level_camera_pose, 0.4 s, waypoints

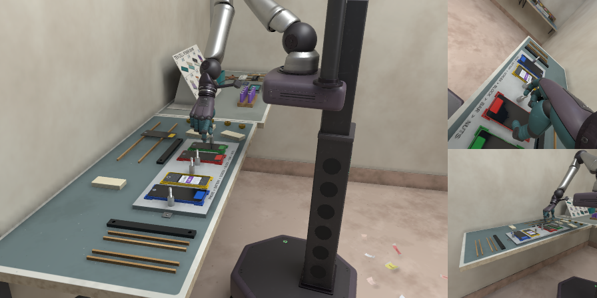R -51 476 1238, 0 100 1, -20 1 -98, 41, tips 15 8 117, 15 86 118, 6 44 74, -10 41 66, -21 39 59. Base. Camera 573, 0 39 92, 100 -1 0
R487619559500600501480501402041t500500500i500500500m500500500r500500500l500500500 B500500500

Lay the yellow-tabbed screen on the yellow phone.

R481619566500600501480501402029t500506499i501492498m500500499r500500499l500500499
